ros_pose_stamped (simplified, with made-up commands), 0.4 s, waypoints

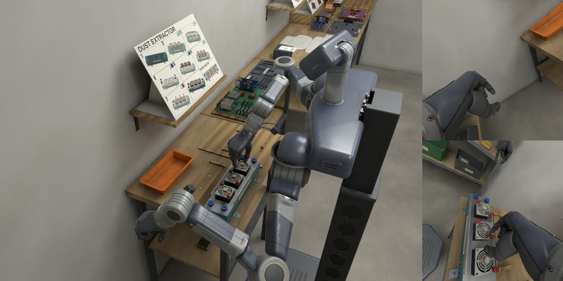R 327 -11 131, 0 0 -100, 46 89 0, 21, tips 15 22 124, 15 72 126, 6 44 74, -10 40 66, -21 39 60. L 418 465 153, -1 0 -100, -100 1 1, 11, tips 15 -29 125, 15 -65 126, 7 -44 74, -10 -40 66, -21 -39 60. Base. Camera -69 1030 1064, 36 -72 -59, -90 -45 -1
right_pose: {position: {x: 0.3272, y: -0.0112, z: 0.1307}, orientation: {x: -0.235, y: -0.972, z: -0.002, w: 0.001}}
right_gripper: {position: 0.0206}
right_thumb: {thumb_x: 0.0149, thumb_y: 0.0222, thumb_z: 0.1245}
right_index: {index_x: 0.0155, index_y: 0.0720, index_z: 0.1258}
right_middle: {middle_x: 0.0063, middle_y: 0.0437, middle_z: 0.0742}
right_ring: {ring_x: -0.0096, ring_y: 0.0399, ring_z: 0.0658}
right_little: {little_x: -0.0209, little_y: 0.0391, little_z: 0.0599}
left_pose: {position: {x: 0.4183, y: 0.4645, z: 0.1533}, orientation: {x: 0.704, y: -0.710, z: -0.003, w: 0.001}}
left_gripper: {position: 0.0107}
left_thumb: {thumb_x: 0.0155, thumb_y: -0.0288, thumb_z: 0.1246}
left_index: {index_x: 0.0153, index_y: -0.0653, index_z: 0.1259}
left_middle: {middle_x: 0.0066, middle_y: -0.0436, middle_z: 0.0738}
left_ring: {ring_x: -0.0100, ring_y: -0.0400, ring_z: 0.0661}
left_little: {little_x: -0.0214, little_y: -0.0389, little_z: 0.0595}
base: {forward: 0.0000, left: 0.0000, turn_left: 0.000}

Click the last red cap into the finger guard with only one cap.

right_pose: {position: {x: 0.3290, y: -0.1146, z: 0.1135}, orientation: {x: -0.021, y: -1.000, z: -0.002, w: 0.002}}
right_gripper: {position: 0.0205}
right_thumb: {thumb_x: 0.0150, thumb_y: 0.0220, thumb_z: 0.1245}
right_index: {index_x: 0.0154, index_y: 0.0721, index_z: 0.1258}
right_middle: {middle_x: 0.0060, middle_y: 0.0438, middle_z: 0.0739}
right_ring: {ring_x: -0.0097, ring_y: 0.0400, ring_z: 0.0650}
right_little: {little_x: -0.0210, little_y: 0.0392, little_z: 0.0595}
left_pose: {position: {x: 0.4183, y: 0.4646, z: 0.1531}, orientation: {x: 0.704, y: -0.710, z: -0.004, w: 0.001}}
left_gripper: {position: 0.0102}
left_thumb: {thumb_x: 0.0160, thumb_y: -0.0289, thumb_z: 0.1244}
left_index: {index_x: 0.0152, index_y: -0.0652, index_z: 0.1258}
left_middle: {middle_x: 0.0065, middle_y: -0.0438, middle_z: 0.0740}
left_ring: {ring_x: -0.0101, ring_y: -0.0399, ring_z: 0.0661}
left_little: {little_x: -0.0207, little_y: -0.0391, little_z: 0.0596}
base: {forward: 0.0000, left: 0.0001, turn_left: 0.000}
